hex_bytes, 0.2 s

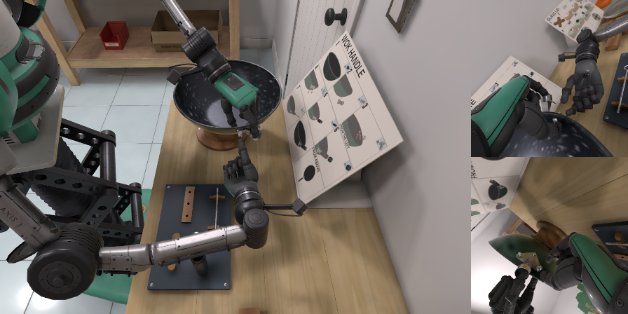R 9 523 448, -18 -43 89, -5 90 43, 9, tips 15 30 125, 15 64 125, 6 43 74, -10 41 66, -22 39 60. L 18 492 476, 20 96 -19, -72 28 64, 31, tips 15 -14 124, 15 -76 125, 6 -45 63, -10 -43 56, -22 -42 51. Base. Camera 646, -1 78 62, 100 1 0

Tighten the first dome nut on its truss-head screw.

80980D86B80081A7F4EFC80C8367F98077E07F9800800800800800800800800800800800800800800800D41800800800800800800800800800800800800800800800800800800
